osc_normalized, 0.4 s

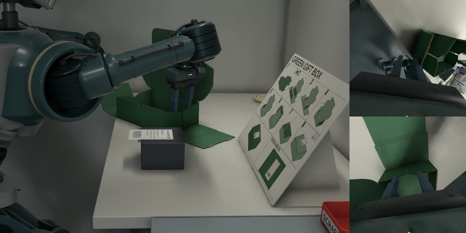R 505 -118 82, 0 10 -100, -100 -2 0, 50. L 502 247 50, 0 -55 -83, 1 -83 55, 27. Base. Camera -475 -1098 487, 66 68 -30, 72 -69 2

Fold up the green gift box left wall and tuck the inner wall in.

[0.000, 0.000, 0.000, 0.000, 0.000, 0.000, 0.07, 0.006, -0.173, -0.048, -0.393, -0.141, 0.108, -0.03, 0.000, 0.000, 0.000]
